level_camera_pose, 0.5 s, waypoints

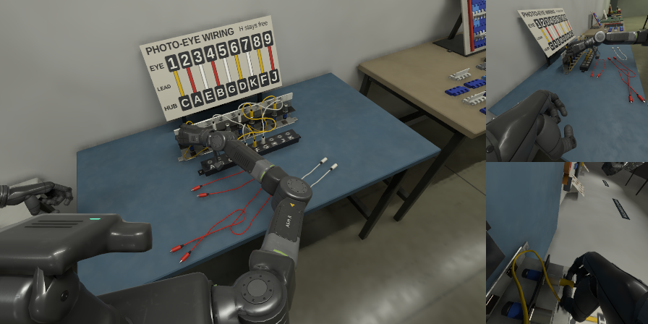R -261 666 771, -32 39 87, -95 -16 -27, 2, tips 15 34 106, 19 57 108, 7 46 63, -10 43 55, -22 42 50. L -561 622 401, 43 88 -18, -39 0 -92, 8, tips 17 -30 106, 18 -64 108, 6 -43 74, -10 -40 66, -21 -40 59. Base. Camera 785, -4 74 67, 100 6 0
R435666443468539587405484473002t500500500i500500500m500500500r500500500l500500500 L360656350543588482461500408008t500500500i500500500m500500500r500500500l500500500 B500500500

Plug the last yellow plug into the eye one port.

R434668442470539587405489472000t503510496i502490494l501499501 L360656351543588482461500408009t499501501i500499500r500499499
